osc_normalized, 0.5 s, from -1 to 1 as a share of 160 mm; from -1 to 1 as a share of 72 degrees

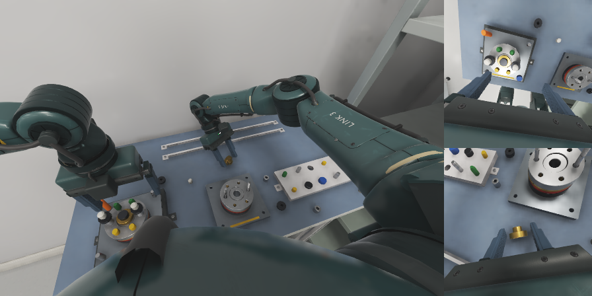R 474 -172 33, -50 -28 -82, -49 87 0, 51. L 329 109 190, 0 -1 -100, -1 -100 1, 107. Base. Camera 104 -25 531, 64 -21 -74, -32 -95 0

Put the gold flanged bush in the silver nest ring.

[-0.003, -0.002, -0.036, -0.002, -0.006, 0.000, 0.81, 0.000, 0.000, 0.000, 0.000, 0.000, 0.000, -0.95, 0.000, 0.000, 0.000]
